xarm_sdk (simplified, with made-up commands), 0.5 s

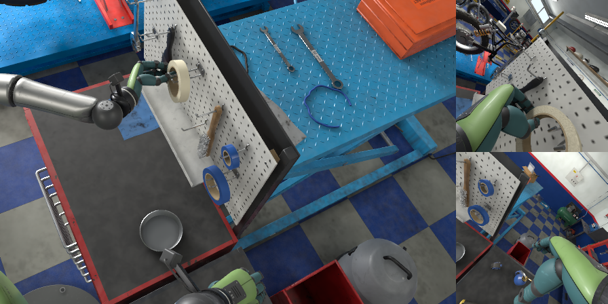R 427 -384 544, 0 0 -100, 98 -21 0, 96, tips 15 -12 123, 21 106 124, 4 106 125, -13 107 122, -28 104 102. L 747 129 461, 91 -41 -8, -40 -91 13, 10, tips 15 -34 124, 16 -59 126, 3 -58 124, -12 -51 121, -27 -54 109. Camera 225 -374 1401, 44 21 -88, 69 -70 18
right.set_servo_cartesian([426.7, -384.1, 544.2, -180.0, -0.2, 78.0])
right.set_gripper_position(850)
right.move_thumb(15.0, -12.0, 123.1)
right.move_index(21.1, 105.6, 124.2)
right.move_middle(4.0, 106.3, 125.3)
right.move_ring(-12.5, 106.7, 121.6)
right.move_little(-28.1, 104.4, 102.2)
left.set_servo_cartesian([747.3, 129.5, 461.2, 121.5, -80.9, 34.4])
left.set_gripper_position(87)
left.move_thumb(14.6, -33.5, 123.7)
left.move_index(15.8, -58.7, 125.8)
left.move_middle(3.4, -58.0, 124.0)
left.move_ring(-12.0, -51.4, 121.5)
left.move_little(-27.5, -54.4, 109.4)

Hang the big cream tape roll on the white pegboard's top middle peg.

right.set_servo_cartesian([426.7, -384.3, 544.2, -180.0, -0.2, 78.0])
left.set_servo_cartesian([748.6, 129.0, 454.3, 112.3, -81.5, 45.9])
left.set_gripper_position(0)
left.move_thumb(17.1, -58.0, 113.7)
left.move_index(19.3, -38.2, 117.7)
left.move_middle(4.3, -51.9, 121.3)
left.move_ring(-11.7, -50.1, 121.0)
left.move_little(-27.4, -54.5, 109.4)
